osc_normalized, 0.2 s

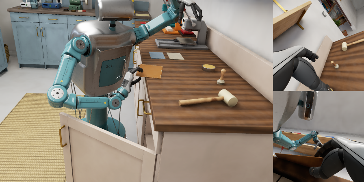R 427 -33 482, 3 100 0, 1 0 100, 31, tips 15 24 124, 21 69 125, 4 70 125. L 539 220 774, 26 0 -97, -97 0 -26, 96, tips 15 12 123, 21 -106 124, 4 -106 125. Camera 1200 -938 965, -59 68 -44, 73 68 6

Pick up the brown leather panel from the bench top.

[-0.002, 0.053, 0.002, 0.000, 0.000, 0.000, 0.34, 0.000, 0.000, 0.000, 0.000, 0.000, 0.000, 0.000, 0.000, 0.000, 0.000, 0.000, 0.000, 0.000, 0.000, 0.000, -1.00, 0.000, 0.000, 0.000, 0.000, 0.000, 0.000, 0.000, 0.000, 0.000]
